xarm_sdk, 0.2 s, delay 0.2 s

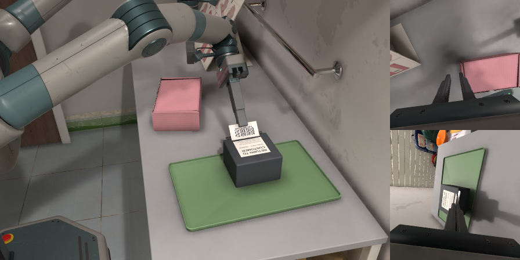R 708 -179 847, -4 -71 -71, 4 71 -71, 0. L 689 221 867, 0 -1 -100, -35 -94 1, 27. Base. Camera 364 -959 1412, 22 79 -57, 96 -29 -4
right.set_servo_cartesian([708.3, -179.2, 847.1, -135.1, 0.2, 176.7])
right.set_gripper_position(1)
left.set_servo_cartesian([688.5, 221.4, 867.2, 179.7, 0.0, -20.3])
left.set_gripper_position(178)
base.move(0.0, 0.0, 0.0)

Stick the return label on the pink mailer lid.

right.set_servo_cartesian([707.8, -189.1, 865.1, -135.3, 0.0, 176.7])
left.set_servo_cartesian([689.1, 221.3, 866.5, 179.6, -0.1, -20.3])
base.move(-0.1, -0.1, 0.0)
